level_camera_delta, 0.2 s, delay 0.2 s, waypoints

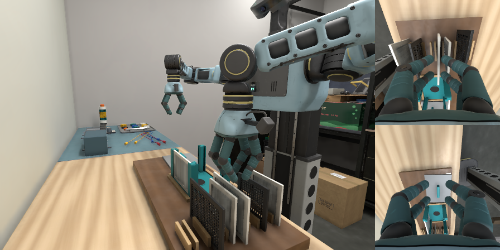R -63 86 889, 1 100 0, 94 0 34, 30, tips 19 -23 131, 19 23 131, -19 23 131, -19 -23 131. L 101 166 387, 0 100 0, -93 0 -36, 12, tips 19 14 131, 19 -14 131, -19 -14 131, -19 14 131. Base. Camera 1174, 0 17 99, 100 0 0

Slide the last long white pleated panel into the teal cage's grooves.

R500500500500500500499t500501500i500500500m500500500r500500500 L499518500498500506499t500499500i500500500m500500500r500499500 B500500500
